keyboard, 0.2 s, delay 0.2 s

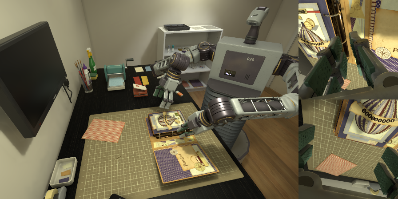R 60 490 651, -37 92 -15, 24 -6 -97, 107. L 164 540 483, -38 86 34, 32 47 -82, 16. Camera 626, 0 59 81, 100 0 0

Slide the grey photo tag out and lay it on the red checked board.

R> d4 r2 s23 i2 e2 x1
